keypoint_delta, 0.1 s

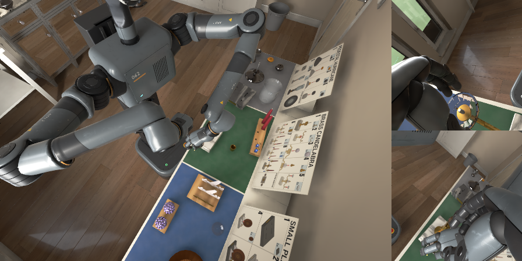R -61 617 303, -1 100 1, 41 -1 91, 28, tips 17 24 124, 26 69 124, 6 69 124, -13 40 66. L 6 826 355, 0 100 4, 94 -2 34, 63, tips 17 -6 124, 27 -85 125, 6 -85 125, -13 -40 63. Base. Camera 996, 0 89 45, 100 0 0

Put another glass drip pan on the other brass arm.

R500500500498500496502500504t500500499i500500500m500500500r500500500 L500500500496500498504500501t501498500i500500500m500500500r500500503 B500500500
